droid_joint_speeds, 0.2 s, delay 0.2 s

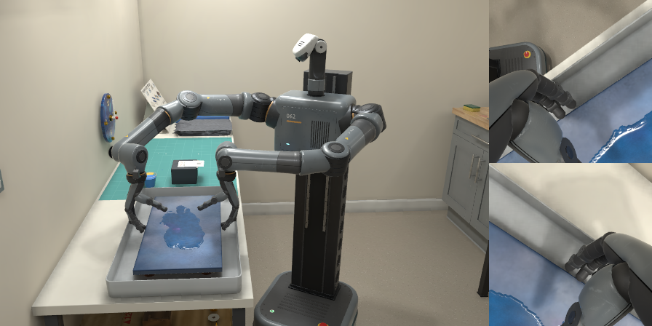R joints 84 67 -108 52 -56 69 -124, 633 -369 82, -24 59 -77, 37 -68 -64, 86, tips 16 -12 122, 28 92 127, 6 89 127, -18 104 122. L joints 77 8 -63 62 -112 90 7, 525 -183 80, 37 -53 -77, 37 -67 64, 86, tips 17 13 122, 28 -91 127, 6 -88 127, -18 -106 122. Torso joints 602. Base. Camera 1696 485 764, -85 -41 -34, -43 90 0

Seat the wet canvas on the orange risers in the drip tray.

[0.22, 0.12, 0.02, 0.08, -0.06, 0.21, 0.05, 0.00, 0.000, 0.000, 0.000, 0.001, 0.007, -0.001, 0.000, 0.059, -0.005, 0.000, 0.000, 0.000, 0.14, 0.03, 0.19, 0.08, 0.04, 0.24, 0.03, 0.00, 0.000, 0.000, 0.000, 0.000, 0.000, 0.000, 0.000, -0.057, -0.010, 0.000, 0.000, 0.000, 0.001, 0.000, 0.000, 0.00]
